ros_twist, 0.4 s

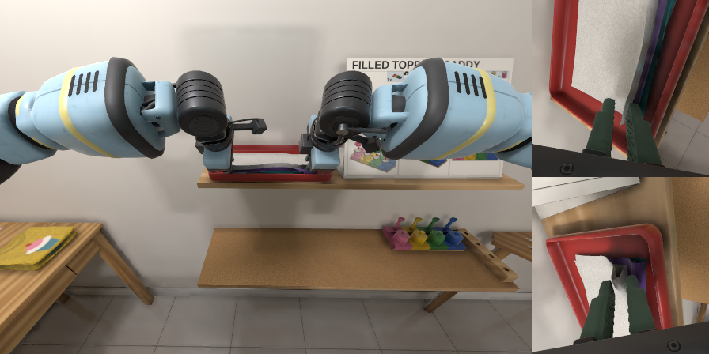R 498 -116 481, 60 1 -80, -80 0 -60, 14. L 499 96 481, 59 0 -81, -81 1 -59, 14. Base. Head 0 34. Camera 97 0 711, 82 0 -57, 0 -100 0

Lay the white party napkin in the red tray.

right_twist: {linear: {x: -0.017, y: -0.002, z: 0.028}, angular: {x: 0.00, y: 0.02, z: 0.00}}
right_gripper: {position: 0.014}
left_twist: {linear: {x: -0.017, y: 0.000, z: 0.028}, angular: {x: -0.02, y: 0.02, z: 0.00}}
left_gripper: {position: 0.014}
cmd_vel: {linear: {x: 0.000, y: 0.000}, angular: {z: 0.000}}
head: {pan: 0.00, tilt: 0.00}
